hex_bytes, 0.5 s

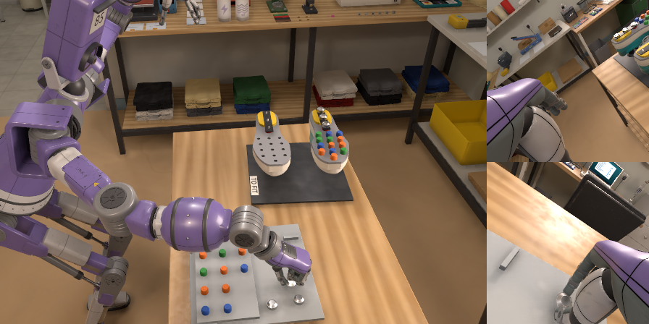R 102 879 694, 0 100 0, 100 0 0, 9, tips 15 30 124, 15 63 124, 7 45 63, -10 42 56. L -223 554 1521, 0 100 0, -100 0 -10, 96, tips 15 12 123, 21 -106 124, 4 -106 125, -13 -107 122. Base. Camera 911, -1 60 80, 100 1 0

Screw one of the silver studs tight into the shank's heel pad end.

C457C05977F97F96F2FFF800800800800800800800800800800800800800800800800800800000800800800800800800800800800800800800800800800
